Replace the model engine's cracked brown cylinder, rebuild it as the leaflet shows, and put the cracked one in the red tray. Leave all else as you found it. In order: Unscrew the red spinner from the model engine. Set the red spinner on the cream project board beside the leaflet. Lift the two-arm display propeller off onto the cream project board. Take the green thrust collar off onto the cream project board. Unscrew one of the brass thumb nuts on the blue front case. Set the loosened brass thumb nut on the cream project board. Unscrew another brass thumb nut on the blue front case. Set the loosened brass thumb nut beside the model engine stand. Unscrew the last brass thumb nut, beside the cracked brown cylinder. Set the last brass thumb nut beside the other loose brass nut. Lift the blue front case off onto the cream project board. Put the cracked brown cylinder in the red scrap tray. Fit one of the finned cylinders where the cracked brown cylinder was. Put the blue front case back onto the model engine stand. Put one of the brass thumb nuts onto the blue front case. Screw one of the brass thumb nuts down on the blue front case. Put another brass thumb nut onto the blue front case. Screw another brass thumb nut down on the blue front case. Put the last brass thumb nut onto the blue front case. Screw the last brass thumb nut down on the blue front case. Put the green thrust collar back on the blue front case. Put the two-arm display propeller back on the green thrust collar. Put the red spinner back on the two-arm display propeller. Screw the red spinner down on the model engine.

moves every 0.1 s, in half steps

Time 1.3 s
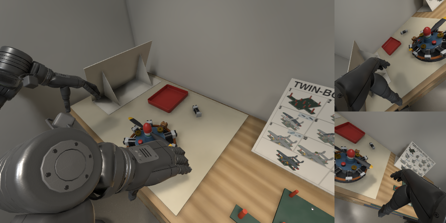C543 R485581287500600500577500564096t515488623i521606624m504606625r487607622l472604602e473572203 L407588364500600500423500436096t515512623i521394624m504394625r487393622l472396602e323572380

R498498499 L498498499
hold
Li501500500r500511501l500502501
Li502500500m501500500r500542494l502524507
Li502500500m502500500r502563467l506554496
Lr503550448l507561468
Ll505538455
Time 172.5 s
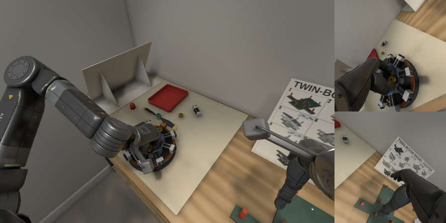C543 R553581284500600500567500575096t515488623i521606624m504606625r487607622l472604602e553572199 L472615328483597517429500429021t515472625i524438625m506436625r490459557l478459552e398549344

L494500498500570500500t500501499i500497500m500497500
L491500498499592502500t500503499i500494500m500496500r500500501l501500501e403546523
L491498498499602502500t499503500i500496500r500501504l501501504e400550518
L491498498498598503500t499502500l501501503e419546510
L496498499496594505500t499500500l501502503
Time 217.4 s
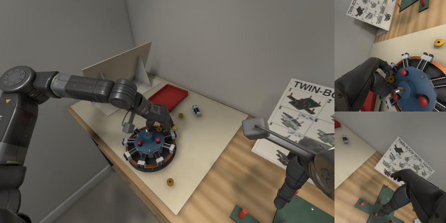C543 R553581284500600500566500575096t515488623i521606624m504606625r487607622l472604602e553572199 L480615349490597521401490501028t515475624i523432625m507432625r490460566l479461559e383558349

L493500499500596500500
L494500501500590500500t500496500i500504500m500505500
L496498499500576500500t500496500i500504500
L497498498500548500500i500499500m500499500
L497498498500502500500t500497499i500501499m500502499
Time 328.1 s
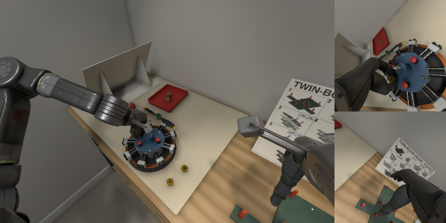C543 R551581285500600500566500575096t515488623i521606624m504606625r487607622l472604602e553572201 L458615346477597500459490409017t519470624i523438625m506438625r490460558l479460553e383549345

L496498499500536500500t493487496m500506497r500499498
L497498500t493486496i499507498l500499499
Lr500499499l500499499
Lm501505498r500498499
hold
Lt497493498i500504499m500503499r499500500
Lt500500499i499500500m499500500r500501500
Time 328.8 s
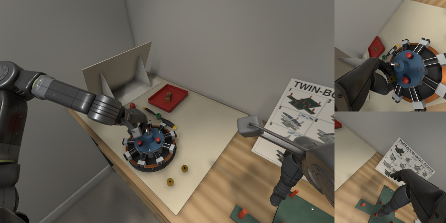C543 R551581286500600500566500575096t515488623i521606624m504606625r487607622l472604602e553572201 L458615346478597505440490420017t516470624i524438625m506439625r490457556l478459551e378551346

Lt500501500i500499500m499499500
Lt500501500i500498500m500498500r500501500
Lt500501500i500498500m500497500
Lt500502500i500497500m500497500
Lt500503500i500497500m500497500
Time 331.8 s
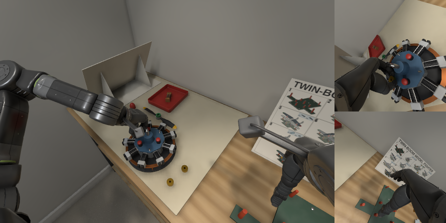C543 R552581285500600500566500575096t515488623i521606624m504606625r487607622l472604602e553572201 L458615346477597505441490420014t521467624i524440625m506437625r490460558l479460552e380551346

L493500502500508500500
Lr499499499l500499499
L495500503500500500500
Lt492493498i500503499m500506498r500499499
Lt497498499i500501499m500502499r501500500
Lt500501500i500499500m500499500l500501501
Li500499500m500498500r500501501
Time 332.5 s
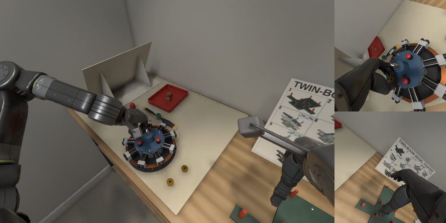C543 R552581285500600500566500575096t515488623i521606624m504606625r487607622l472604602e553572201 L458615346477597505440490421015t522468624i524439625m506437625r491459557l478459552e379552346

Lt499502500i500498500m500498500
Lt498502500i500497500m500497500
Lt497506500i499493500m500494500r500500501l501500501
Lt495508500i499492500r500500504l501501504
L498498499t493508500i500495500r500501504
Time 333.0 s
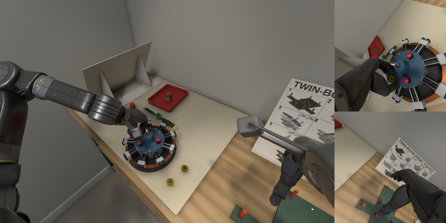C543 R551581286500600500566500575096t515488623i521606624m504606625r487607622l472604602e553572201 L458616346477597505440490421028t519475624i523432625m506431625r491460559l479460554e378552346

Lt496503500m501499500r500502503
L498496499i501497501r500500502l500500502
L501488498r500500502
L501474498l500500502
L500452497r500500502l500500502
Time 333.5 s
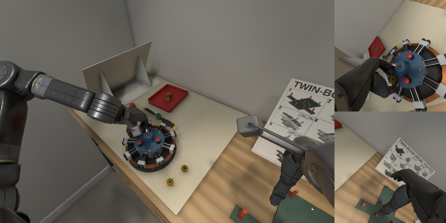C543 R551581286500600500566500575096t515488623i521606624m504606625r487607622l472604602e553572201 L458614346477597505440490421034t515478624i524428626m507430625r491460563l479460558e378551346

L501436493i500501500e494472485
L509426482501504498500r499500502e505464481
L520426468503506500500r499499501
L535434449503510500500
L548448433504512498500
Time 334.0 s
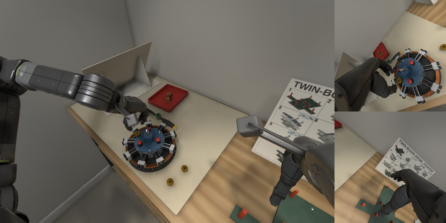C543 R551581285500600500566500575096t515488623i521606624m504606625r487607622l472604602e553572201 L462597340478597507437491423033t515478624i524429626m507430625r490460566l478460559e381543341

L558468421505514497500e565458472
L563486410507516498500e579460468
L567510405507516498500e589468468
L565530408505516497500e591482472
L558554416504516495500e591494475
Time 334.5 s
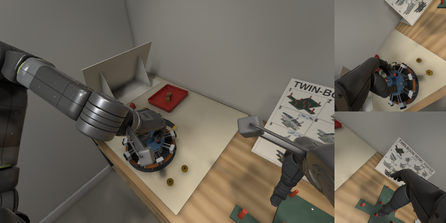C543 R551581285500600500566500575096t515488623i521606624m504606625r487607622l472604602e553572201 L477594321481597515428496431033t515478624i524429626m507430625r490460566l478460559e401534334

L549570429502514497500
L539588441502510497500
L529596457502508497500
L518594471e566534494
L510580485e549530496
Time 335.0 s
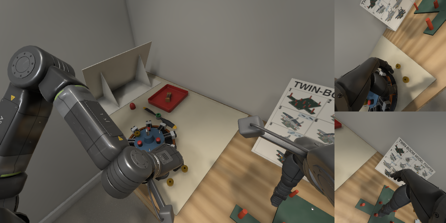C543 R552582285500600500566500575096t515488623i521606624m504606625r487607622l472604602e553572201 L489618305485597519421500438033t515478624i524429626m507430625r490460566l478460559e422539330

L502556494501502498500
L498534496
L496516499
L497504500498500499500
hold
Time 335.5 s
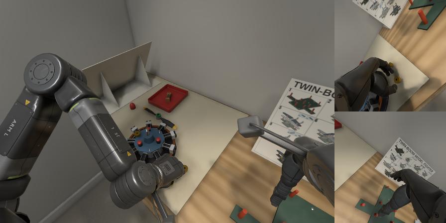C543 R551581285500600500566500575096t515488623i521606624m504606625r487607622l472604602e553572201 L490627304485597519421500439033t515478624i524429626m507430625r490460566l478460559e427543330

hold
hold
L497506500
L496514499
L496522499
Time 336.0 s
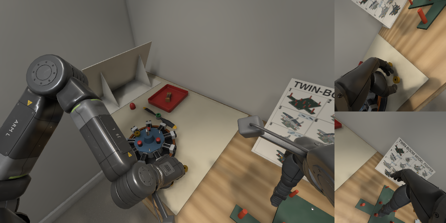C543 R552581285500600500566500575096t515488623i521606624m504606625r487607622l472604602e553572201 L490628304486597519421500439033t515478624i524429626m507430625r490460566l478460559e427544331

L497524500
L497520500
L497512500
hold
L497500500
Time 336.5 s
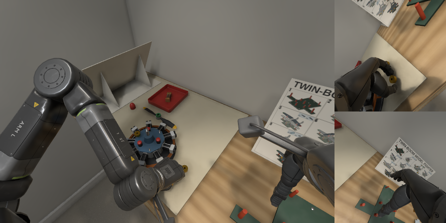C543 R552581285500600500566500575096t515488623i521606624m504606625r487607622l472604602e553572201 L490632304485597519421500439033t515478624i524429626m507430625r490460566l478460559e429546331

hold
Lt500496501i500506500m500505500
hold
L498498499t500496500i500506500m500505500
Lt500494500i500506500m500505500
Li500506500m500505500
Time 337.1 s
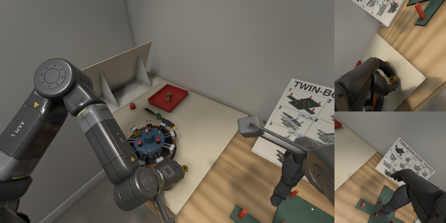C543 R552581285500600500566500575096t515488623i521606624m504606625r487607622l472604602e553572201 L490632304485597519421500439020t516472625i524438626m507436625r490460566l478460559e430546331

Lt499495500i500506500m500505500
Lt500496499i499502499m500501499
Lt501490497i499503498m499503498r500500498l501500499
Lt502485495i498505497m499505497r500500497l501500497
Li499507497m499507497
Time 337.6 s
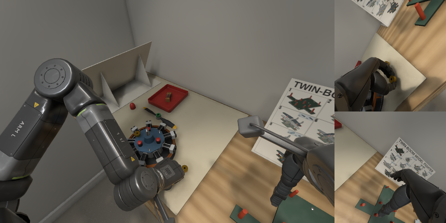C543 R552582285500600500566500575096t515488623i521606624m504606625r487607622l472604602e553572201 L490633304485597519421500439017t516470624i524439625m506437625r490460563l479460557e430546331

Lt501486496i499509498m500508497r500500497l501500498
Lr500500497l500500498
Ll500500498
L497498500r500500497l500500498
hold
Lr500499497l500499498
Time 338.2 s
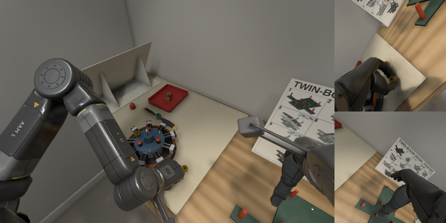C543 R552581285500600500566500575096t515488623i521606624m504606625r487607622l472604602e553572201 L490633304486597519421500439016t515470624i524440626m506438625r490460559l478460553e430546331

hold
L497492500
L497482500m500507498r500499499l500499498
L495462503e481476495
L491442508
L482426519r500499499
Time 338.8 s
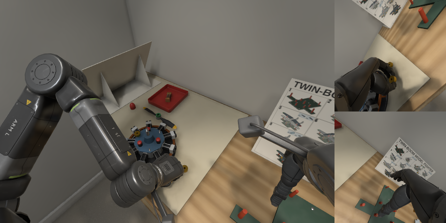C543 R552582285500600500566500575096t515488623i521606624m504606625r487607622l472604602e553572201 L489628305486597519421500439016t515470624i524440626m506438625r490459557l478458551e426542331

L469422536500498500500
L454430558
L441442575500498500500e393490533
L438460578e394500531
L443478572500498500500
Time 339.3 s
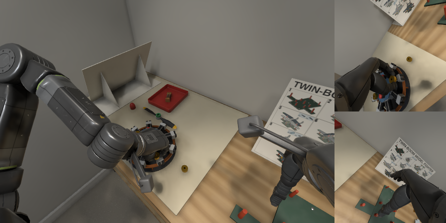C543 R551581286500600500566500575096t515488623i521606624m504606625r487607622l472604602e553572201 L478610320486597519421500438016t515470624i524440626m506438625r490458556l478458551e402538337

L458494553
L471506533502498501500
L485508516
hold
hold
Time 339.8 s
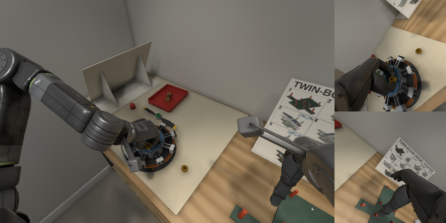C543 R552582285500600500566500575096t515488623i521606624m504606625r487607622l472604602e553572201 L471611328485597519422500437016t515470624i524440626m506438625r490458556l478458551e392542341

hold
L501504498
L503510500
L503512500
L500510500
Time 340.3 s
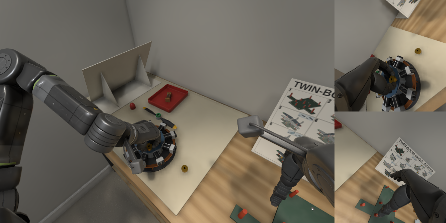C543 R551581285500600500566500575096t515488623i521606624m504606625r487607622l472604602e553572201 L472613328485597519422500437016t515470624i524440626m506438625r490458556l478458551e394542341

L498510499
L498510499
L498506499
hold
hold
L496500499499522502500
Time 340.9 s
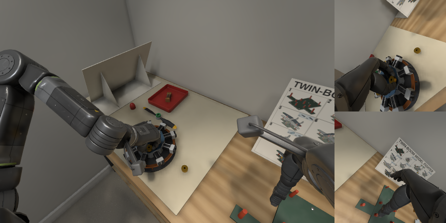C543 R551581285500600500566500575096t515488623i521606624m504606625r487607622l472604602e553572201 L472615328485597519422501437016t515471624i524441625m506438625r490458556l478458551e395543342

L494498498499546502500e448518515
L492498497499572502500
L492500497499590502500
L491500498498596503500e420554521
L493498499496590505500e443546514
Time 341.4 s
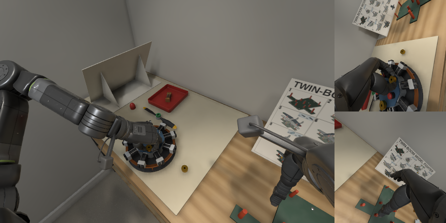C543 R551581286500600500566500575096t515488623i521606624m504606625r487607622l472604602e553572201 L472615328495597524401498485016t516471624i524441625m506438625r490458556l478458551e378552346

L494500501498586506500
L497500500499586507500
L496500502501590508500e508558522
L496500502503596510500t500488497i498506498m500506498r500499500
L496500502502586507500t499495499i499502499m500502499
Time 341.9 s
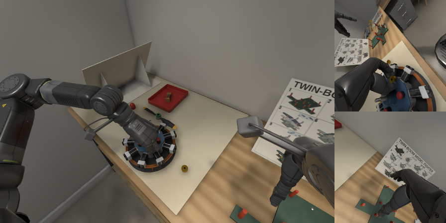C543 R551581285500600500566500575096t515488623i521606624m504606625r487607622l472604602e553572201 L471615328507597522419493558016t517471624i524440626m506439625r490458556l478458551e375565351

L497500500502568504500t499500500i500501500m500499500r500501500
L497500500500524503500t499501500i500499500m500498500r500501500
L498500499500480500500t498502500i500499500m500498500
L498498499500440497500t499502500i500498500m500497500e473474489
L500498497499418494500t499504500i500496500m500495500
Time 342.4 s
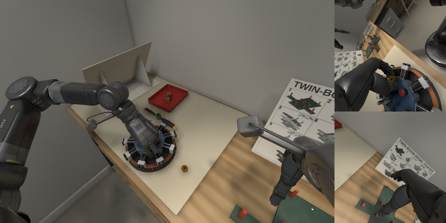C543 R551581286500600500566500575096t515488623i521606624m504606625r487607622l472604602e553572201 L471615328509597521431491571022t517473625i524437626m506436625r490458556l478458551e376566351

L501496498498410493500i500493499r500502503l500501501
L502498497499412492500t499501500i499493499r500501506l501502505
L502498497499414492500i499497500r500501505l500501504
L501498496502414491500t499497499m500501500r500500507l501501506e528454487
L501496498502410494500t499493500i500504500m500505500l501501505
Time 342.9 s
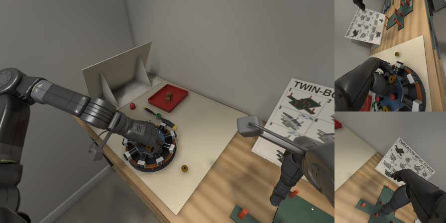C543 R551581286500600500566500575096t515488623i521606624m504606625r487607622l472604602e553572201 L471615328498597524400497504029t516475625i524430626m506432625r490460563l478460556e376556348

L503496500502404494500i500505500
L504498501501408496500i500505500m500505500l500500502e586450479
L504498501501424498500t501500500i500505500m500505500
Lt501500499i500506500m500505500
L498498496500508500500i500505500m500500499
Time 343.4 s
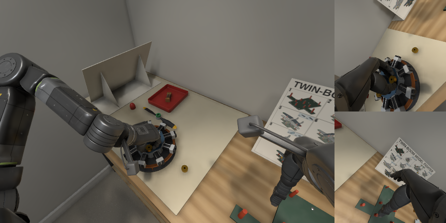C543 R552582285500600500566500575096t515488623i521606624m504606625r487607622l472604602e553572201 L472615328486597520419500442020t514473625i524438626m506438626r491460566l479461560e392546343

L494500498499552502500i500506500m500499499
L491500498499584502500i500502500m500502499e417544521
L491498498498596503500t500493499i499503499m500505499l500500499e415546517
L493498499496594505500t500487497i499506497m500507498r500500497l500500497
L494498501498588506500t500485496i498509496m499509497l501500497
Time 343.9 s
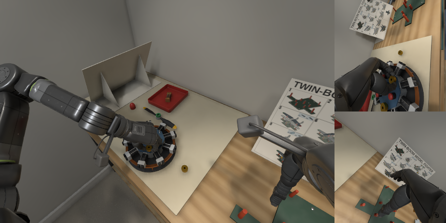C543 R551581285500600500566500575096t515488623i521606624m504606625r487607622l472604602e553572201 L472615328498597524400497503017t516471624i524440626m507438626r491460565l479461559e376555347

L496498502498586506500r500500497
L496498502499588507500r499500497l501499498
L496498502501594508500l500500498e517554521
L498498503502592507500t499492498i499505499m500504499r500500499l500500499
L498498503502576504500t500499500i500501500m500501500r501500501l500501501
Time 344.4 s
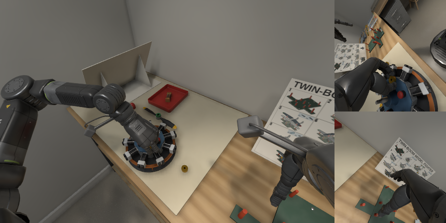C543 R551581285500600500566500575096t515488623i521606624m504606625r487607622l472604602e553572201 L471615328509597522431491571017t517471624i524440625m506439625r490460561l479461555e377567351

L499498502499544502500t499501500i500499500m500499500r501500502
L500498500498498499500t499501500i500499500m500498500
L500498500498456499500t498502500i500498500m500497500
L500498500498426496500t499502500m500497500e471470488
L501498498498412493500t499504499i500494499m500494499r499500501l500500501
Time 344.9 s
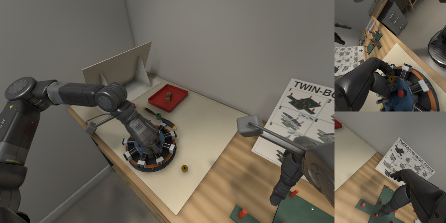C543 R551581286500600500566500575096t515488623i521606624m504606625r487607622l472604602e553572201 L471615328507597522424491565023t516474625i524436626m506436626r491460563l479461556e376566351

L500496497499410492500t499501500i500494499m500496500r499500502l500500502
L501498496499412492500t499500500i499495499
L502498497500414490500i500499500r500500502l500500502
L504498498502412491500t500495500i500503501m501504500e539456490
L503498500502404494500t500494500m501506500
